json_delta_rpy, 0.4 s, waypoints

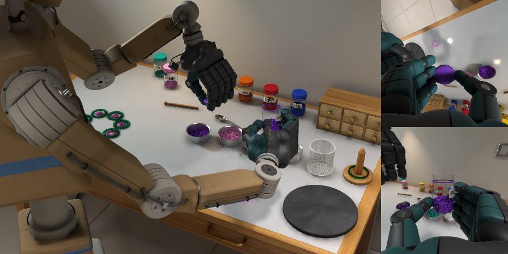R 678 111 235, 46 89 -4, 89 -46 7, 49, tips 0 -42 180, 43 33 184, 14 33 184, -14 33 184, -43 33 184. L 535 257 280, 20 -30 -93, -46 81 -36, 44, tips 0 37 179, 43 -32 183, 14 -32 183, -14 -32 183, -43 -32 183. Camera 56 -1201 1228, 22 79 -57, 96 -28 -2

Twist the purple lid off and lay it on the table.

{"right": {"position": {"x": 0.1, "y": -0.3, "z": 0.1}, "rotation": {"roll": 0.0, "pitch": 0.0, "yaw": -0.1}, "grip": 0.22, "thumb": {"thumb_x": 0.0, "thumb_y": 27.9, "thumb_z": -7.9}, "index": {"index_x": 0.0, "index_y": -13.8, "index_z": -3.9}, "middle": {"middle_x": 0.0, "middle_y": -13.8, "middle_z": -3.9}, "ring": {"ring_x": 0.0, "ring_y": -13.8, "ring_z": -3.9}, "little": {"little_x": 0.0, "little_y": -12.6, "little_z": -3.9}}, "left": {"position": {"x": -53.0, "y": 64.8, "z": -123.2}, "rotation": {"roll": 10.1, "pitch": 4.1, "yaw": -10.5}, "grip": 0.19, "thumb": {"thumb_x": 0.0, "thumb_y": -26.0, "thumb_z": -8.1}, "index": {"index_x": 0.0, "index_y": 10.7, "index_z": -2.6}, "middle": {"middle_x": 0.0, "middle_y": 12.9, "middle_z": -3.9}, "ring": {"ring_x": 0.0, "ring_y": 12.9, "ring_z": -3.9}, "little": {"little_x": 0.0, "little_y": 11.1, "little_z": -2.9}}}
